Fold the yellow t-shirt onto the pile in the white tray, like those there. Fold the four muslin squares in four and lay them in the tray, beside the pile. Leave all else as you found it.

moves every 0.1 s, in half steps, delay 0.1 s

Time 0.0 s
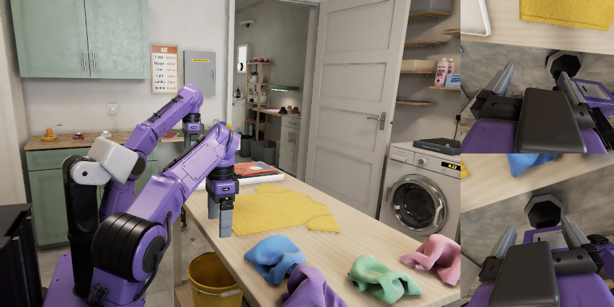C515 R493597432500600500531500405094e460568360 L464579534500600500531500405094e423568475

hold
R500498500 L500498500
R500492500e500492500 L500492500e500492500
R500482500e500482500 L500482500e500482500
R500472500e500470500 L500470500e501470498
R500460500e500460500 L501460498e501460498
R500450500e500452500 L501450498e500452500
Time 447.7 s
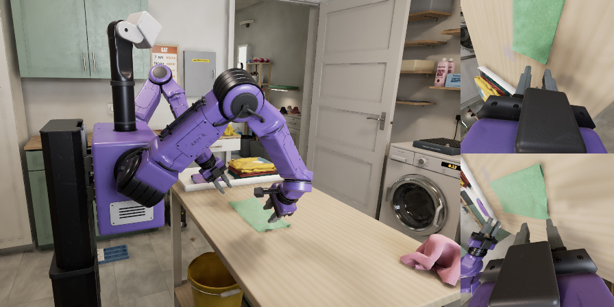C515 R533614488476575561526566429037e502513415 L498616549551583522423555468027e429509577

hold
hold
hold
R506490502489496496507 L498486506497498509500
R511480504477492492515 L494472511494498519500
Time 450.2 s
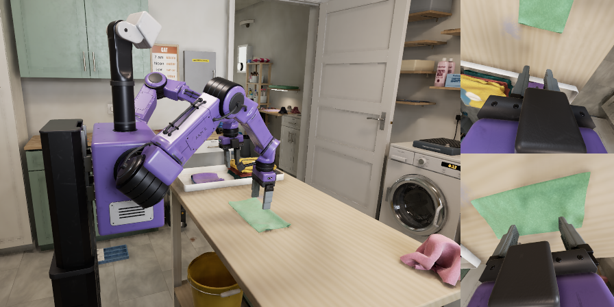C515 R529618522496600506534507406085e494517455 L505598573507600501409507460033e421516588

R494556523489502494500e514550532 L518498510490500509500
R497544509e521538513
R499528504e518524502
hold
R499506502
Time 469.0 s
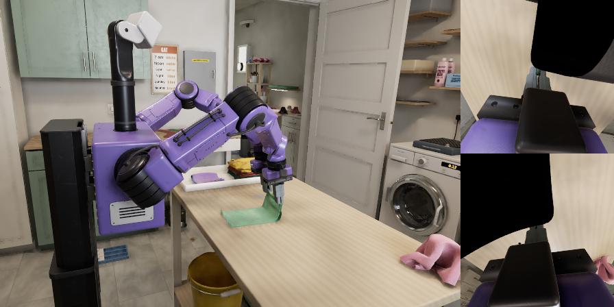C515 R545613514515599506594484529003e507523441 L538613540518598495406516471007e456523568

R454474486505500485500 L454474486503500484500
R444474483506500481500 L444476483505500480500e445444500
R441480482507500479500 L439482481507500479500e444444491
R439490481505500479500 L437492480507500479500e446444479
R439500481505500479500 L437502480506500481500
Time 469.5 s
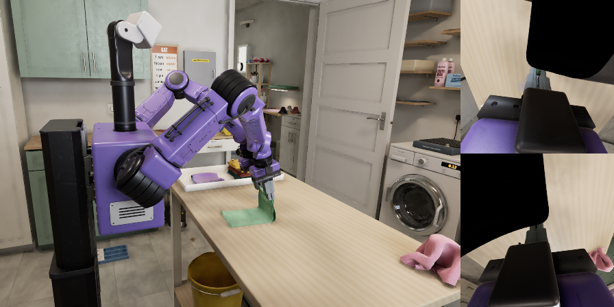C515 R534609511528595511591470528003e498511438 L527609537532595499409530472007e445512567

R441512482505500480500 L439512479506500481500
R443520482506500481500 L441522482506500483500
R450528485505500485500 L446526484505500485500
R458528486505500487500 L456528487503500486500
R468526489504498489500 L465524490504500489500
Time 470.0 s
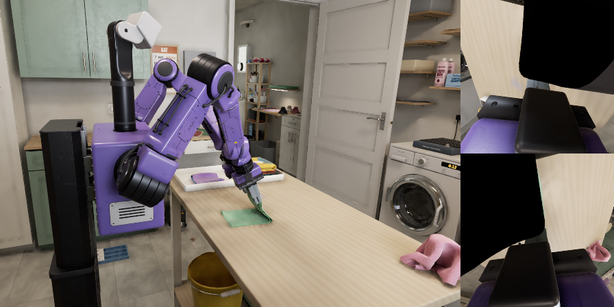C515 R524612508540591514587458526003e484503444 L516612533543590502413542473003e439502553

R477520492 L475522493
R486514493 L484514497501500496500
R493508496501500498500
hold
hold
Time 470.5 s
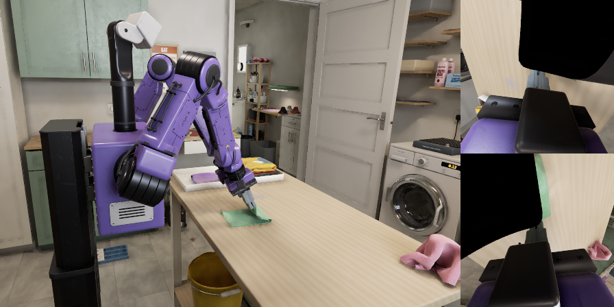C515 R521615507543589515585455526003e478502448 L513615532546589503415545474003e438499541

hold
hold
R500498500
Le499500502
Le501502515
Le501504528
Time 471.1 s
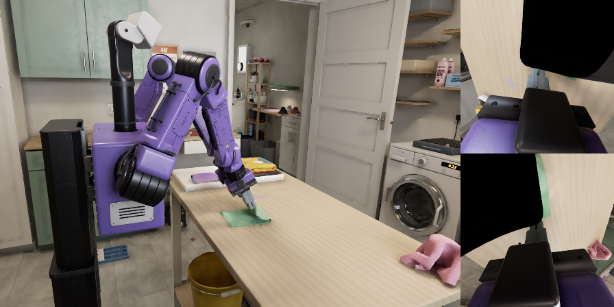C515 R521615507543589515585455526003e478502448 L513615532546589503415545474003e438499541

Re524506487 Le501504528
Re553514469
Re577524455 Le499500508
Re588536448
R501502498e582540452 L499502497501500498500e500500494
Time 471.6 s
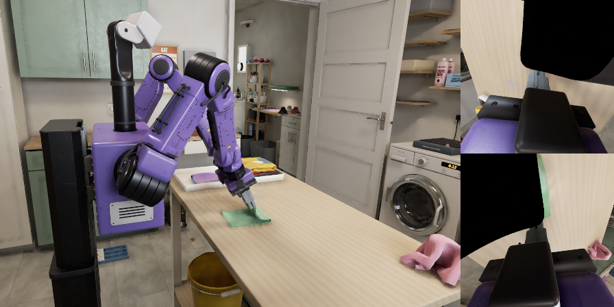C515 R520615507542589515585455526003e484504444 L513615532546589503415545474003e438500545

R494506498501500498500e553530469 L492506497501500496500
R487512495501500496500e521514494 L482512496e500496468
R477518492503500492500e495500515 L472520495501500496500e506506521
R469524492503500491500 L467524491503500492500e511518572
R465528492502500488500 L467528491504500489500
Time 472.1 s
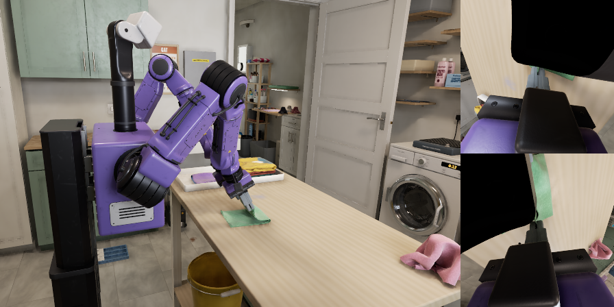C515 R518617506545588516584453526003e494508439 L510617531548588504416547474003e439499542

R465530492502500488500 L469528492503500486500
R465532490502500488500 L470530490503500486500
R466532488504502489500e487506538 L469530485503500486500
R470530490503500491500e495512532 L470528488
R475526492 L476524490501502492500
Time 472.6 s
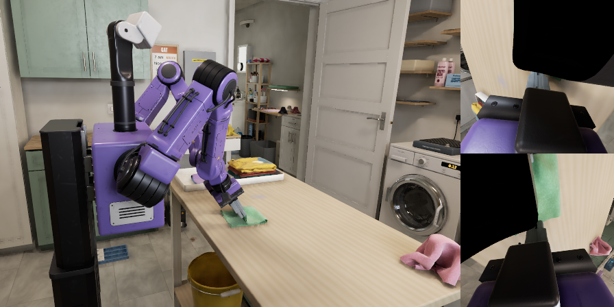C515 R511623504552584517580446525003e489508447 L503624530555583506420554475003e443505557

R481522494502500494500 L481520494502500494500
R487516495 L487516495502500494500
hold
L497504497
R498502499
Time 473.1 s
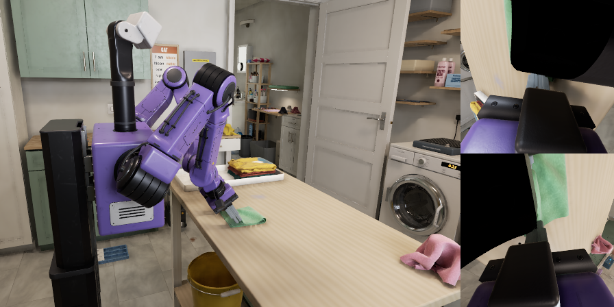C515 R508627503554582518578443524003e488510451 L500627529558581507422558476003e447510561

hold
hold
R498498499498500506514 L499500502498500506505
R498498499498500512515 L499500502497500514514
R499496497497498522500 L499498504495498526500
R497496497494498530512 L499496502495498534512
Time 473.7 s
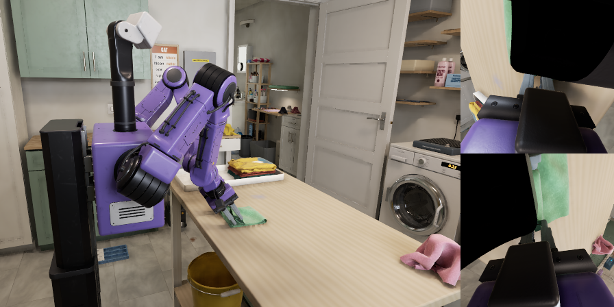C515 R508627503551584517580446525018e490510449 L500627529555584506420554476017e446508559

R495494496493498533500 L500494500491498537500e479456406
R492496497492500535500 L505492498489500532500
R492496497490500535511 L510492497488500530511
R494498500490500537500 L510494497487500532500
R494500500489500538500 L504500499487500538500
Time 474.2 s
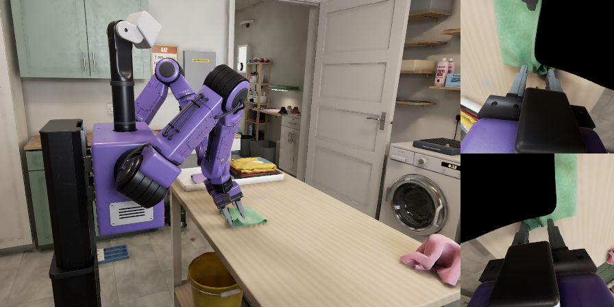C515 R507626502531594513590467527041e499512439 L500626529534594502410533472040e443504553

R496506501488500542500 L498508499486500542500
R494510498488500540500 L494510500486502542500
R493512496490498537500 L489512496487502538500
R484510492492498529500 L479510495490500530500
R474506489494500517500e517522489 L463506491
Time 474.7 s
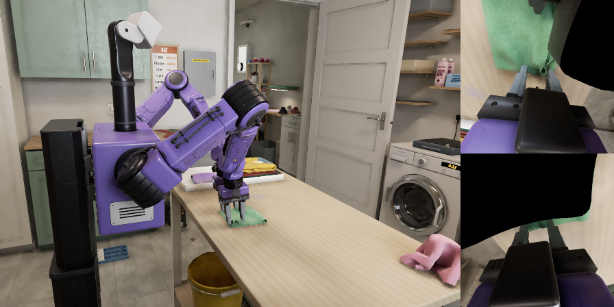C515 R506627502505600505595494529041e509522432 L500628528508599493404506471040e447516571

R465504486 L449502489
R457500483 L442500484
R453498482 L439498486
R452496479 L441498488
R460488480 L449488495
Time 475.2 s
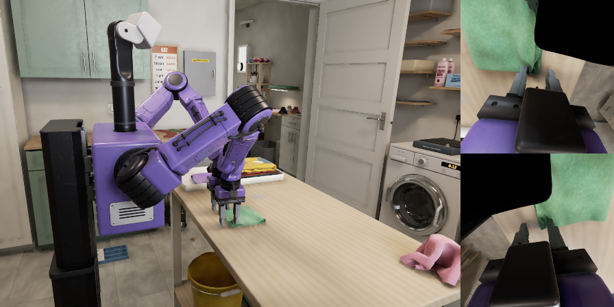C515 R498628499500600504596499529041e508521432 L490628526503600491404500470040e444514571

R473472480 L463472502
R487458483 L478458507
R495452484 L489454509
R500458487e495488465 L493458508
R501466490 L496466507
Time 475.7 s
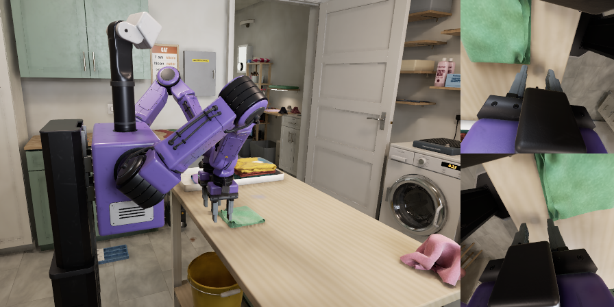C515 R494623496500600504596499529041e505517428 L484623527503600491404500470040e437510573

R502476494 L496476505
L499486504
R501494498
hold
hold
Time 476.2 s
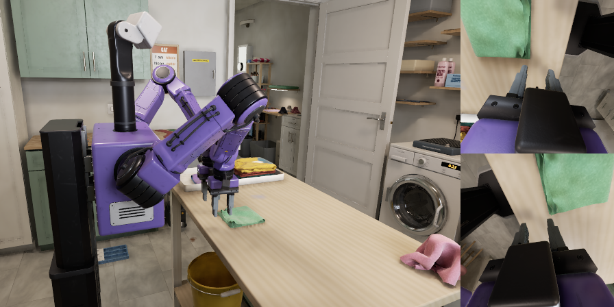C515 R494618494499600503596500529041e505516424 L483618528503600491404500471040e433509574

R505496491500506500500 L506498502
R513490481500514500504 L512494502502498501500
R531482464497524501500 L523490501504496501500
R549476449496534501503 L532488500504494501500
R569470439496538501500 L543488498504494501500
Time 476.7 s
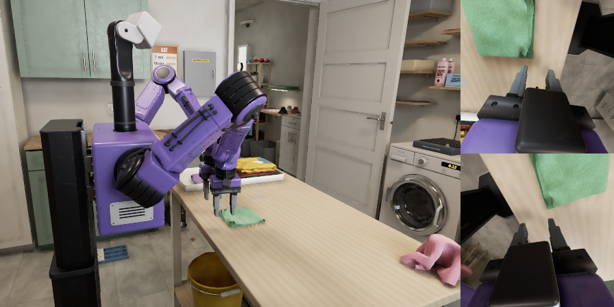C515 R497616491499600503598500521048e504515421 L486617528502600492405500469040e434509574

R582468435496540501500e487496428 L547490497504494501500e527508488
R588468435496540499500e489502428 L549494498504494501500
R589470438496540499505 L547496499504494501497
R581474443498540499500 L541498497
R574476449501540498500 L537500496504496501500
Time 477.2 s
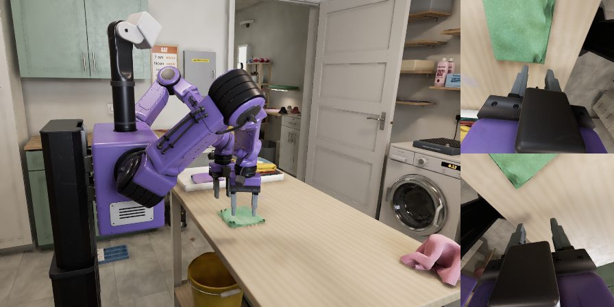C515 R515609478500600501600500491053e501514405 L496615528501600495406500465037e440511570

R572478455501540496500 L535502495
R576478456501542496504 L536504493
R584476457503542497500 L538504494502498501500
R590476455503542497500e493506470 L539506492502496501500
R594476454504542495500e496508475 L541506491
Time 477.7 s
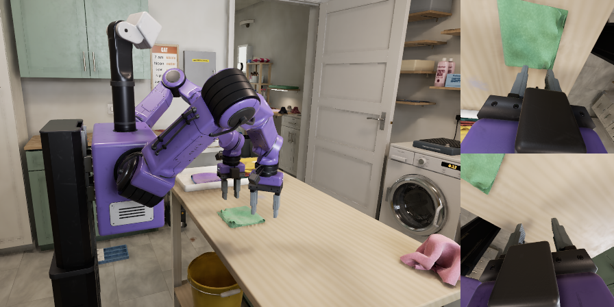C515 R528605470502600503594499466057e498514399 L502616527501600497407499464037e445512568

R597478453502542494504e500508481 L541506491503496499500
R598478453502542494500 L541506491
R598478455503542497500 L539508492502498501500
R596480459503542497500 L537508491502498501500
R594484460503542497504 L534508493504496501500
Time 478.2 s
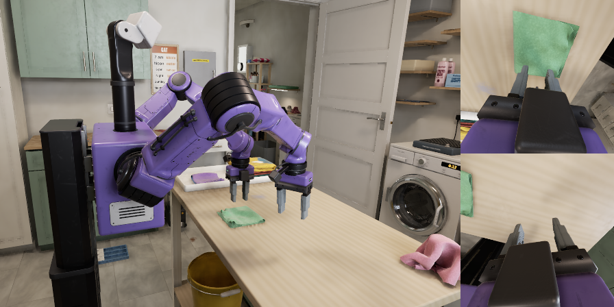C515 R550600460505600504578498437061e499516395 L511617525500600498408499461037e452516563

R591486463504542495500 L532508492
R588488467504542495500 L527508495
R589490469504542495500 L525510496
R593492469506542496500e523518519 L524510498500498500500
R599494471506540494500e528524518 L524512498
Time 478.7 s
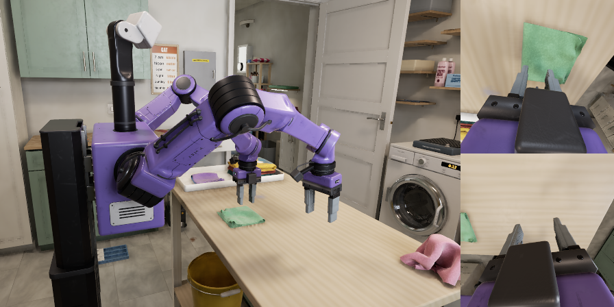C515 R566598453509600505559499419065e501517398 L516619524500600500408500460037e456518560

R601496469508542494503 L524514498
R601496471508540494500 L524514498
R598496472508542494500 L522514497
R594496477508540494500 L520516498
R591496481508540494500 L515516499
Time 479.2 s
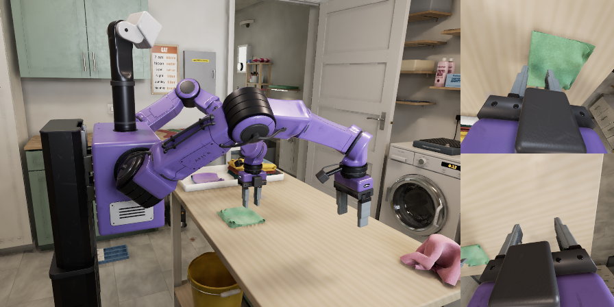C515 R588597447514599507531502405068e508523405 L521622523499600500409499459037e460522558

R581498486508536494500 L511516499
R569498490508534494503 L509514499
R551500494506526496500 L504510499
R537498498504520495500 L502508501
R522498499503512497500
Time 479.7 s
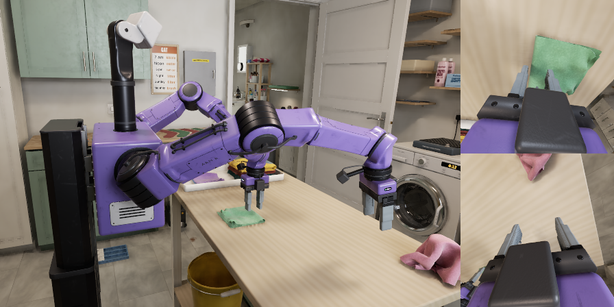C515 R601597445518598508510507401071e514530411 L523625523500600500409499459037e462524557

hold
R504500501
hold
hold
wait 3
L498516499
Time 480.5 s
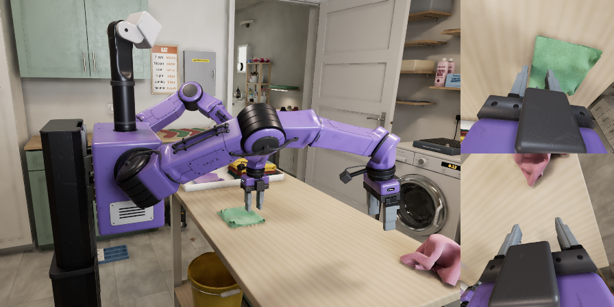C515 R603597445519598509507507401071e514530412 L523625523500600500409500459037e462524557

L496530499503500499500
L496530499
hold
L500506500500500500500
L500502500
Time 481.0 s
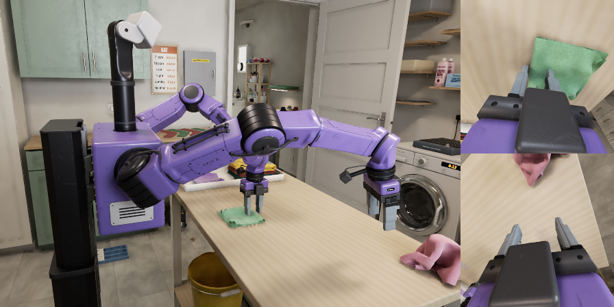C515 R603597445519598509507507401071e514530412 L523629523500600501409500459037e463525556

hold
hold
L500502500
L500504500
L500506500
L500506500
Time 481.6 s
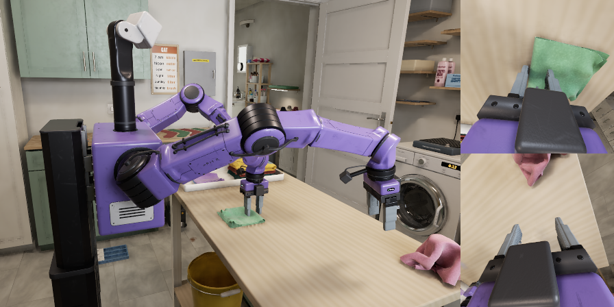C515 R603597445519598509507507401071e514530412 L523630523500600500409500459037e463526556

L500508500
L500508500
L498508499
L496510499
L494510498500500500494
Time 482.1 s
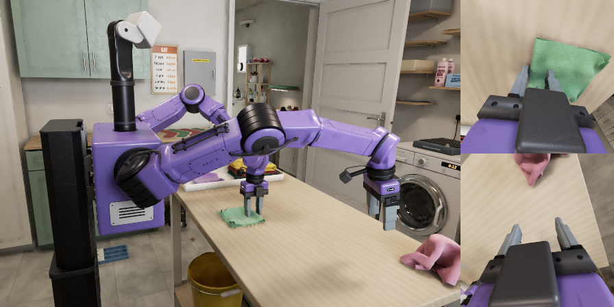C515 R603597445519598509507507401071e514530412 L523631523500600500409500459037e464526556

L492508497
L492506497500500500496
L492506497
L492506497500500500495
L491506497
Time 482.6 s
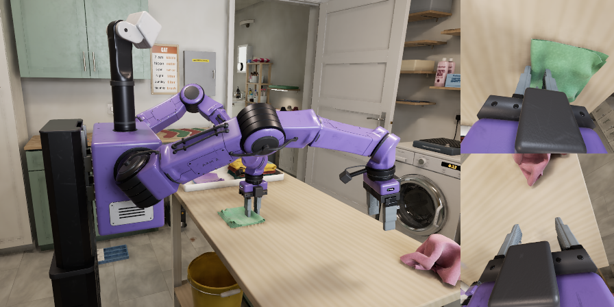C515 R603597445519598509507507401071e514530412 L522631522500600500409500459027e464526556

L492508497500500500496
L492506497
L491506497500500500495
L487506495
L489508496500500500493
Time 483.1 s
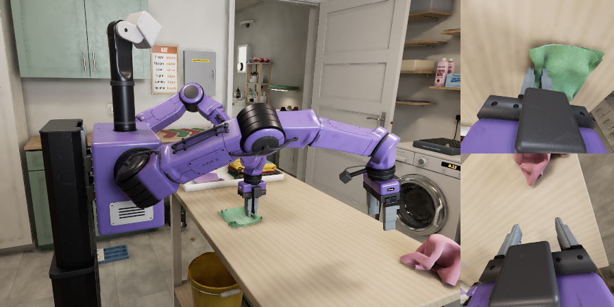C515 R603597445519598509507507401071e514530412 L521631522500600500409500459014e463525556

L491506497502500501493
hold
hold
L496508501
hold
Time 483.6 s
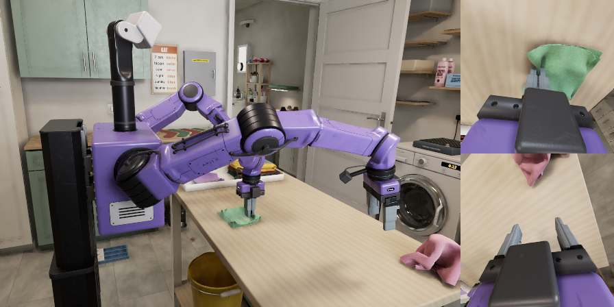C515 R603597445519598509507507401071e514530412 L520631521500600501409501459006e463524555

hold
L497506501
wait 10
L498508499
hold
L497506501
hold
hold
hold
hold
hold
L498508499
hold
hold
L497506501
hold
hold
L497508501
hold
hold
hold
L498506499
hold
hold
L497508501
hold
hold
L497506501
hold
hold
L498508499
hold
hold
L497506501
hold
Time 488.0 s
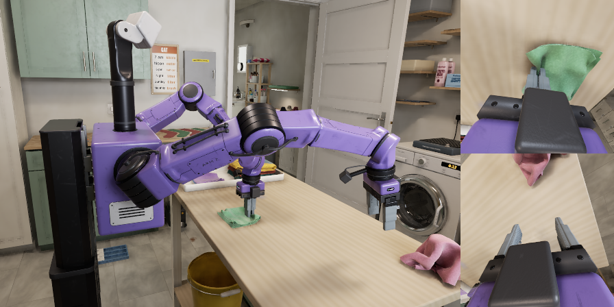C515 R603597445519598509507507401071e514530412 L519631521500600501409501459006e463524555

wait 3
L498508499
hold
hold
L496484501
L491466501499500502500
L489450501497500501495
L490446499
L492460499
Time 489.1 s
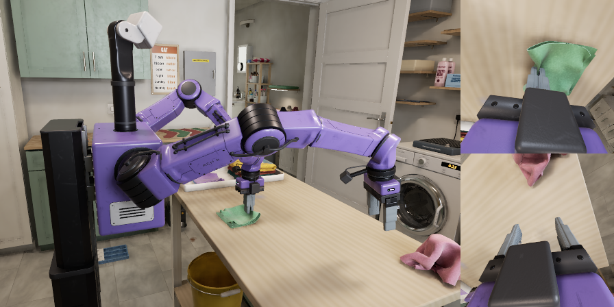C515 R603597445519598509507507401071e514531412 L518625521500600500409500459004e460521556

L496478499
hold
L500498500
hold
hold
hold
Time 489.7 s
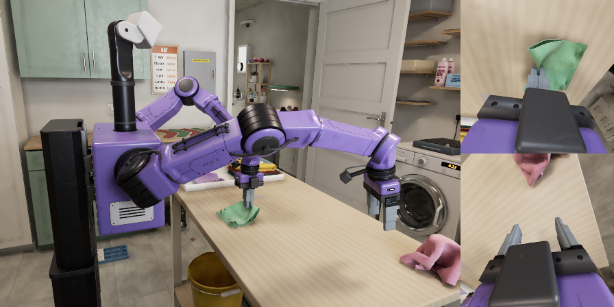C515 R603597445519598509507507401071e514530412 L518622521500600500409499459004e459519557

hold
L498490499500494500500
L494480498500486500500
L488464498498476499500
L484454499498468499500
L480448502498462499500
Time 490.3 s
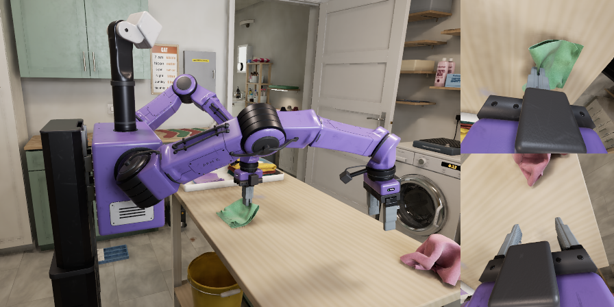C515 R603597445519598509507507401071e514530412 L516617521500600499414500450004e456516556

L480448504498458499500
L480452508498458499500
L482456511496458501500
L485464514496458501500
L485470518496458501500
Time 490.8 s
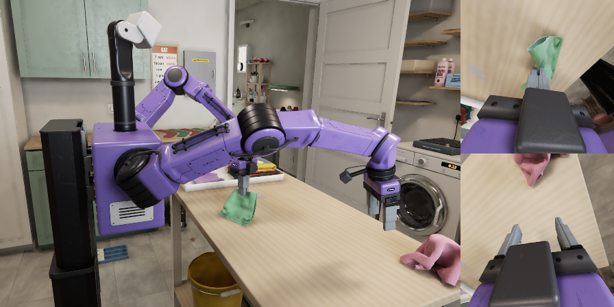C515 R603597445519598509507507401071e514531412 L513608522501600498429499429004e449509555

L488476523496458501500e471482509
L486480529494458500500
L484484539491460501500
L482486547489460501500
L478488558489460501500
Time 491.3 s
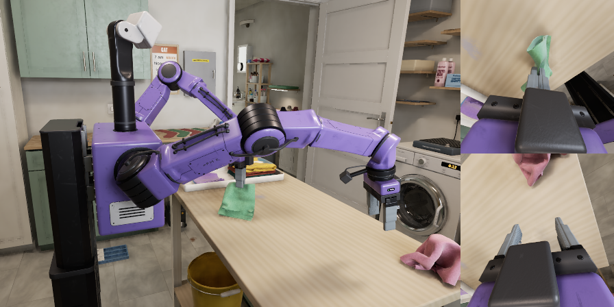C515 R603597445519598509507507401071e514530412 L510604527502600493452495412004e443506557

L474488563489460501500
L473490567491460501500
L472492569491460501500
L472494569491458501500
L474494569489458501500
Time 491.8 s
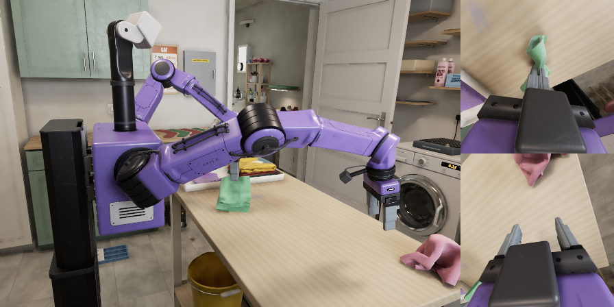C515 R603597445519598509507507401071e514530412 L505602542505599487481488403004e432503566

L473498571489460502500
L473500573487462502500
L471502577484464503500e453514551
L471504579482464502500
L470506581482464502500
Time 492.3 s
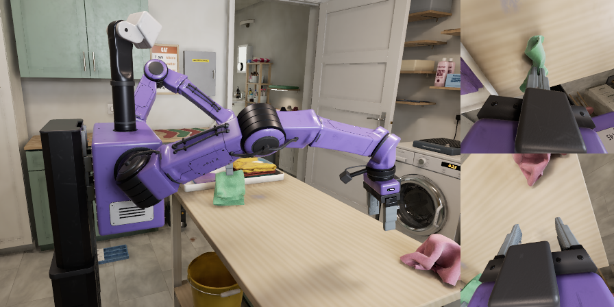C515 R603597445519598509507507401071e514530412 L499602556508597478507478403004e423505575

L471508579482464502500
L470508574482464502500
L472510571482464502500
L472510571482472502500
L469512572483482500500
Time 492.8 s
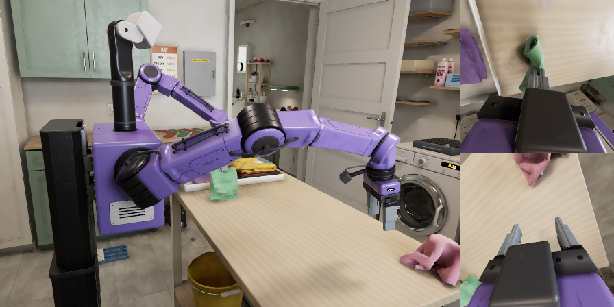C515 R603597445519598509507507401071e514530412 L494603570513594470529467410004e416508582

L470514568484488499500
L473514560484492497500
L477514547486494497500
L484512535489496496500
L491508520
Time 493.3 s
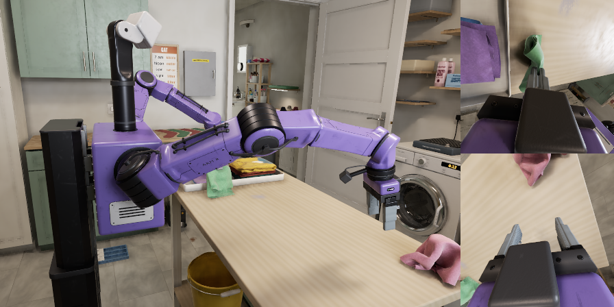C515 R603597445519598509507507401071e514530412 L489606583517590460535456417004e407516591

L495506509496498499500
hold
hold
hold
L499500502
L497500508496500499500
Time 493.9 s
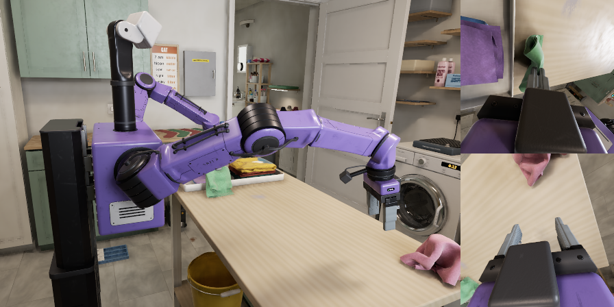C515 R603597445519598509507507401071e514530412 L488607584518589458536455418004e406517591

L492504516494500498500
L486508527491500497500e477530524
L483512537487498495500e473540529
L481514544486498493500
L479514548486500493500
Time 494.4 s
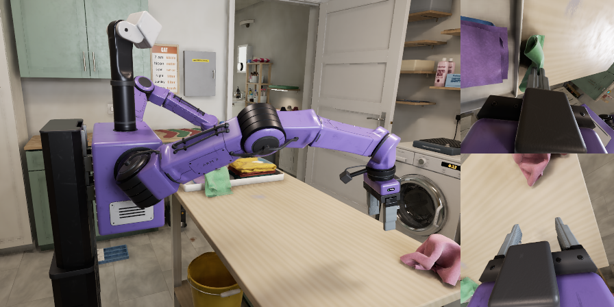C515 R603597445519598509507507401071e514530412 L486608590520586453535449422004e403522596

L479514548489500494500
L477514547492500497500
L477516549494500498500
L477516549
L476516551
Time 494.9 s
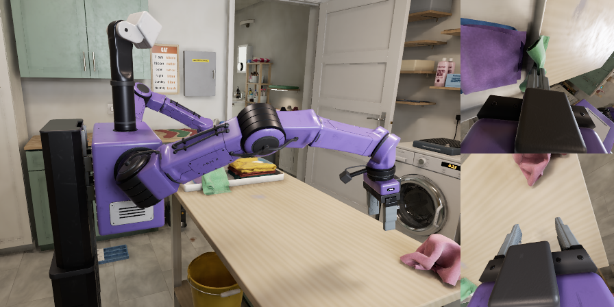C515 R603597445519598509507507401071e514530412 L482611599523582448533443425004e400528599

L479516550
L479518550502500501500
L479520550505500504500
L477520549511500506500
L477522549516500508500
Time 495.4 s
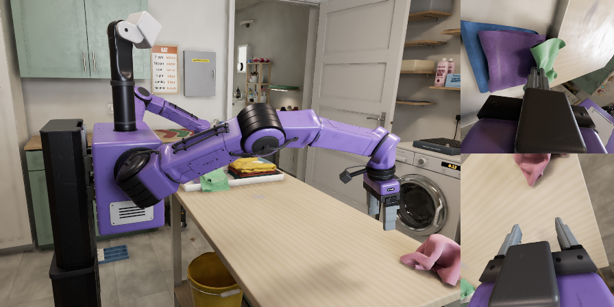C515 R603597445519598509507507401071e514530412 L477615609522583449533444424004e399531601

L477522547522500510500
L480524546526500511500e511486493
L481522542528500512500
L485520537528500512500
L488516528522500510500
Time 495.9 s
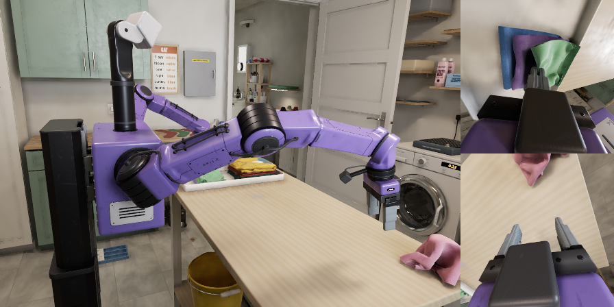C515 R603597445519598509507507401071e514530412 L473620619516592464537460416004e402529600

L492512518518500508500
L494508511
hold
hold
hold
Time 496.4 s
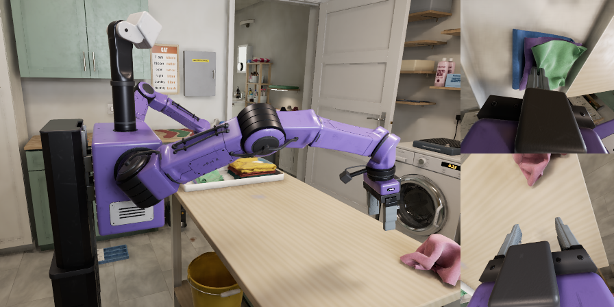C515 R603597445519598509507507401071e514530412 L472621621512595471538469413004e404527598

hold
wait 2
L496502507508498503500
L493504514513498505500
L490506518517498506500
L490506518517500506500
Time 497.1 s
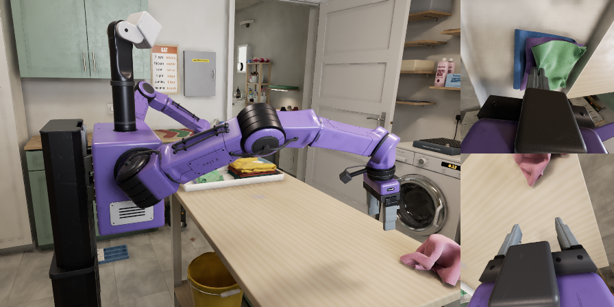C515 R603597445519598509507507401071e514530412 L471622623511596475539473412004e404525597

L492506512513500505500
hold
hold
hold
hold
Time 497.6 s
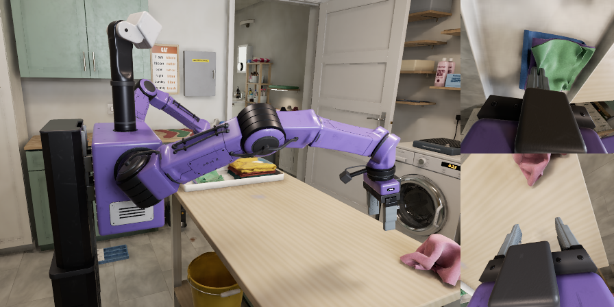C515 R603597445519598509507507401071e514530412 L470623624509598482540480410004e406523596

hold
L499504502509500505515
L498506506520502511525
L494508511529502514500
L495506515531502515512
L492502516524500510500
